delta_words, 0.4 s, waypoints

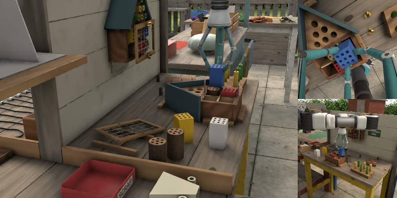R 238 305 1185, 1 100 0, 99 -1 17, 41, tips 0 -29 198, 17 11 198, -27 16 199. Base. Camera 1310, -1 34 94, 100 2 0

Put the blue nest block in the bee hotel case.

R down 3 away 1 tipaway 0 close 14t500515496i486492495m519484493 B500500500
